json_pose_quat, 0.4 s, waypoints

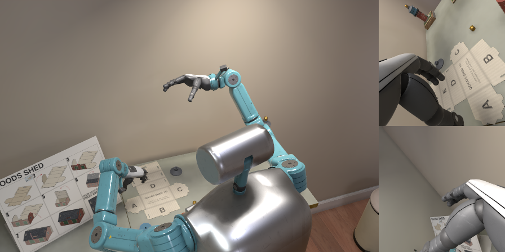R 502 -81 1451, -31 94 -15, 95 32 2, 96, tips 15 -12 123, 21 106 124, 4 106 125. L 544 112 1022, 24 1 -97, -5 100 0, 72, tips 15 -3 124, 21 -89 126, 4 -91 125. Base. Camera -534 577 2300, 64 -44 -64, -55 -83 2
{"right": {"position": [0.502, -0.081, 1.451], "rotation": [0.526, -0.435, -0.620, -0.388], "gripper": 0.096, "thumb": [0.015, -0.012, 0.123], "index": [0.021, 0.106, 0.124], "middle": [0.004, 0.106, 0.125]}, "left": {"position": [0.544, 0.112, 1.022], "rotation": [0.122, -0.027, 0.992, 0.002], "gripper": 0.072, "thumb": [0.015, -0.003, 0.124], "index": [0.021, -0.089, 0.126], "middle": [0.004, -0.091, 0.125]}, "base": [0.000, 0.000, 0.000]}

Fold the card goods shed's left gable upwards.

{"right": {"position": [0.511, -0.079, 1.379], "rotation": [0.428, -0.447, -0.715, -0.327]}, "left": {"gripper": 0.037, "thumb": [0.015, -0.021, 0.124], "index": [0.021, -0.071, 0.126], "middle": [0.004, -0.071, 0.125]}}
